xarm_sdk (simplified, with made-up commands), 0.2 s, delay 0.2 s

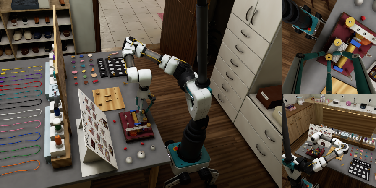R 393 -73 69, -1 1 -100, 100 -1 -1, 31, tips 0 -22 199, 19 11 199, -19 11 199. Base. Camera 758 982 1228, -23 -71 -67, -96 26 6
arm.set_servo_cartesian([392.5, -72.6, 69.0, -179.1, -0.7, 89.6])
arm.set_gripper_position(151)
arm.move_thumb(0.0, -21.9, 199.0)
arm.move_index(18.9, 11.3, 199.2)
arm.move_middle(-18.8, 11.0, 199.4)
base.move(0.0, 0.0, 0.0)

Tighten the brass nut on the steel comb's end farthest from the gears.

arm.set_servo_cartesian([392.2, -73.4, 69.1, -179.5, -0.4, 146.5])
arm.move_thumb(0.0, -21.9, 198.9)
arm.move_index(19.0, 11.3, 199.1)
arm.move_middle(-18.8, 10.9, 199.5)
base.move(0.0, 0.1, 0.0)
